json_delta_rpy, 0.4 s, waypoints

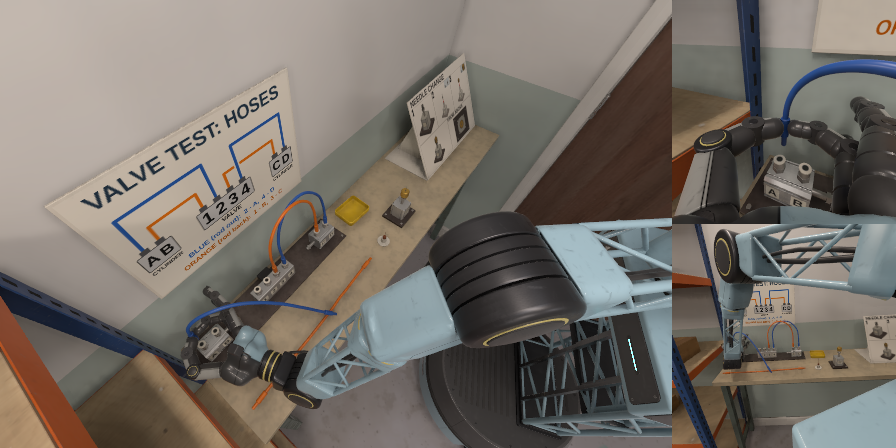R 978 323 137, 100 -2 1, -2 -100 0, 4, tips 0 -12 159, 30 94 176, 0 15 160, -30 95 177. Camera 624 401 831, 16 -55 -82, -96 -30 1

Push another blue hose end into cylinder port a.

{"arm": {"position": {"x": -2.9, "y": 3.9, "z": -13.0}, "rotation": {"roll": 0.0, "pitch": 0.2, "yaw": 0.0}, "grip": 0.00, "thumb": {"thumb_x": 0.0, "thumb_y": 19.0, "thumb_z": -14.1}, "index": {"index_x": 0.0, "index_y": 0.1, "index_z": -0.4}, "middle": {"middle_x": 0.0, "middle_y": -28.9, "middle_z": -20.0}, "ring": {"ring_x": 0.0, "ring_y": -0.3, "ring_z": 0.1}}}
